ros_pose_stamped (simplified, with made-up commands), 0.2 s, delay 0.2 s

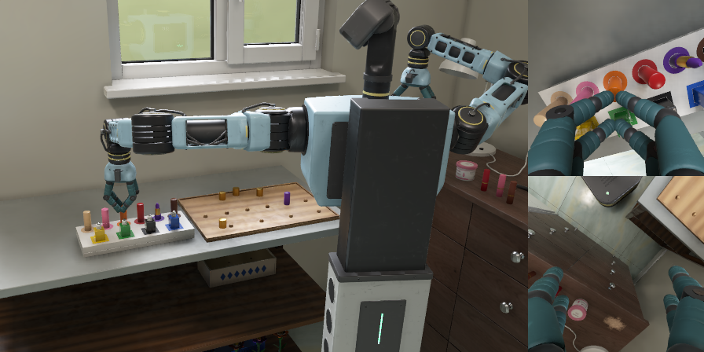R 420 -244 1121, 0 0 -100, 57 82 0, 112, tips 19 -66 131, 19 66 131, -19 66 131, -19 -66 131. L 297 619 880, 2 1 -100, -5 -100 -1, 1, tips 18 7 130, 19 -10 130, -19 -7 130, -19 5 131. Base. Camera -1201 407 1552, 92 -12 -36, -11 -99 3
right_pose: {position: {x: 0.4204, y: -0.2435, z: 1.1206}, orientation: {x: -0.301, y: -0.954, z: -0.001, w: 0.001}}
right_gripper: {position: 0.1117}
right_thumb: {thumb_x: 0.0186, thumb_y: -0.0659, thumb_z: 0.1312}
right_index: {index_x: 0.0186, index_y: 0.0657, index_z: 0.1312}
right_middle: {middle_x: -0.0186, middle_y: 0.0657, middle_z: 0.1312}
right_ring: {ring_x: -0.0186, ring_y: -0.0657, ring_z: 0.1312}
left_pose: {position: {x: 0.2966, y: 0.6191, z: 0.8796}, orientation: {x: -1.000, y: 0.024, z: -0.011, w: 0.005}}
left_gripper: {position: 0.0009}
left_thumb: {thumb_x: 0.0185, thumb_y: 0.0071, thumb_z: 0.1303}
left_index: {index_x: 0.0186, index_y: -0.0100, index_z: 0.1302}
left_middle: {middle_x: -0.0186, middle_y: -0.0071, middle_z: 0.1302}
left_ring: {ring_x: -0.0186, ring_y: 0.0050, ring_z: 0.1306}
base: {forward: 0.0000, left: 0.0000, turn_left: 0.000}

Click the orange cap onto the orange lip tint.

right_pose: {position: {x: 0.4229, y: -0.2388, z: 1.1211}, orientation: {x: -0.301, y: -0.954, z: 0.001, w: 0.001}}
left_pose: {position: {x: 0.2965, y: 0.6208, z: 0.8919}, orientation: {x: -1.000, y: 0.024, z: 0.001, w: 0.001}}
left_gripper: {position: 0.0000}
left_thumb: {thumb_x: 0.0185, thumb_y: 0.0075, thumb_z: 0.1299}
left_index: {index_x: 0.0186, index_y: -0.0068, index_z: 0.1288}
left_middle: {middle_x: -0.0186, middle_y: -0.0066, middle_z: 0.1292}
left_ring: {ring_x: -0.0186, ring_y: 0.0055, ring_z: 0.1296}
base: {forward: -0.0001, left: 0.0001, turn_left: 0.000}
